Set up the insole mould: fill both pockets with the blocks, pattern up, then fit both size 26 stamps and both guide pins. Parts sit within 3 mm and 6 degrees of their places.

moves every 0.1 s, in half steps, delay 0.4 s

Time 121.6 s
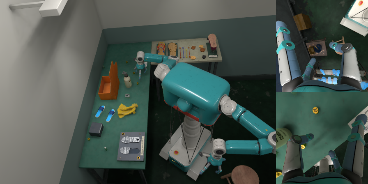C550 R450879624488599509598513487059t500464623i594500610m500536623r404500608e525840602 L567852370492598484451510587056t500535623i596500609m500465623r407500611e643788375

R389518513485510493500
R401512496491508496500
R422504488496506498500
R447498487
R467494489500502500500
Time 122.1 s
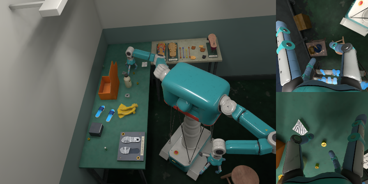C550 R424884638493600497595506471059t500464623i594500610m500536623r404500608e492836608 L567852370492598484451510587056t500535623i596500609m500465623r407500611e643788375

R485494495
hold
R500498500
hold
hold
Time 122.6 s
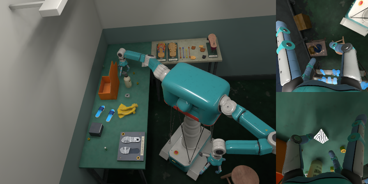C550 R410884636494600496594504467059t500464623i594500610m500536623r404500608e478833606 L567852370492598484451510587056t500535623i596500609m500465623r407500611e643788375

R500498500
hold
hold
hold
R499518502499502497500
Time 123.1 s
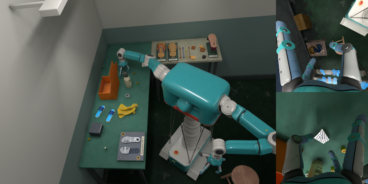C550 R410884636494600496594504467059t500464623i594500610m500536623r404500608e478833606 L567852370492598484451510587056t500535623i596500609m500465623r407500611e643788375

R497536501
R496542500
R498538499
R501526498
R500512500
hold
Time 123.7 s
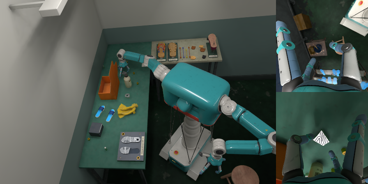C550 R410889636495600495594503467059t500464623i594500610m500536623r404500608e476835604 L567852370492598484451510587056t500535623i596500609m500465623r407500611e643788375

hold
hold
R500500500500502500500t500508500i502500498m500492500
R500502500t500512500m500488500
Rt500512500m500488500
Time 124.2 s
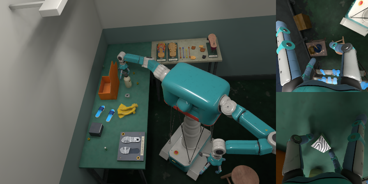C550 R410895636495600495594503467059t500464623i594500610m500536623r404500608e475836603 L567852370492598484451510587056t500535623i596500609m500465623r407500611e643788375

Rt500508500m500489500
Rt500506498i502500498m500492498r501500501
Rt500513494i499500500m500482491r503500503
Rt500521489i497500502m500471483r505500504
Rt500521488i496500503m500471482r505500504
R500498500t500523488i496500503m500470483r505500504
